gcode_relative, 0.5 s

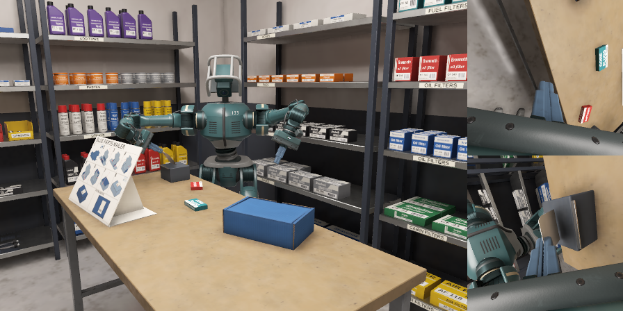R 397 -303 960, -44 71 -54, 34 -43 -84, 0. L 651 265 963, 24 -41 -88, 8 -90 44, 0. Base. Camera 2196 175 1303, -98 -6 -20, -6 100 -1

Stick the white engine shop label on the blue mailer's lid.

T1 G91 G1 X-0.6 Y0.3 Z19.4 A0.0 B0.0 C0.0 S0.0
T2 G91 G1 X0.0 Y0.0 Z0.0 A0.0 B0.0 C0.0 S0.4
